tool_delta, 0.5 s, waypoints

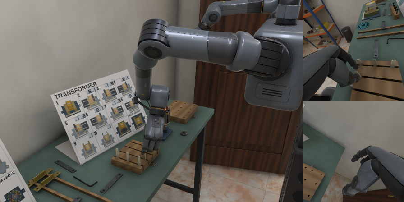R 210 387 1470, 0 100 0, -81 0 59, 50, tips 16 1 124, 28 91 126, 6 44 75, -13 40 66. L -26 627 903, -25 97 4, -7 -6 100, 4, tips 17 -31 123, 25 -59 125, 6 -44 75, -13 -40 66. Base. Camera 704, 0 42 91, 100 0 0

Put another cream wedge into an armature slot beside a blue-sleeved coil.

R500500500500500500499t500500500i500500500m500500500r500500500 L498500508500500500496t500490500i499508500m500500499r500500500 B500500500
